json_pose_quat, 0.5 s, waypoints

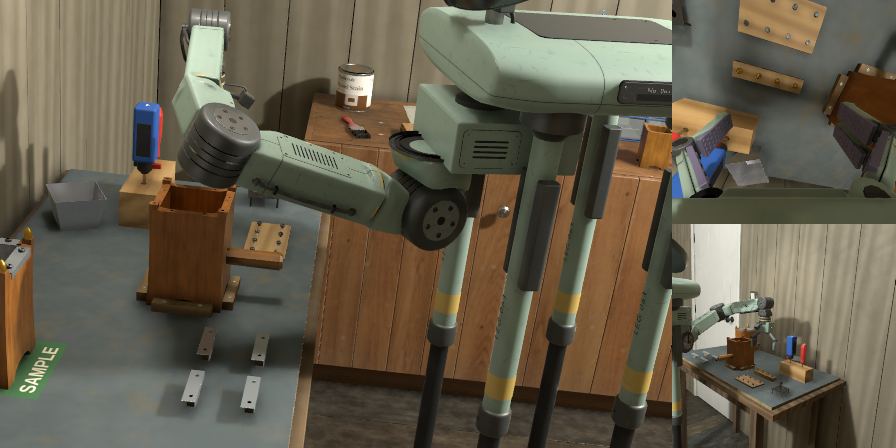R 544 -291 170, 0 0 -100, 0 100 0, 120. Base. Camera 743 1423 816, -24 -89 -39, -97 21 10
{"arm": {"position": [0.544, -0.291, 0.170], "rotation": [0.000, 0.000, 1.000, 0.000], "gripper": 0.120}, "base": [0.000, 0.000, 0.000]}

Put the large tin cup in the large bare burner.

{"arm": {"position": [0.567, -0.301, 0.219], "rotation": [0.000, -0.129, 0.992, 0.000], "gripper": 0.066}}
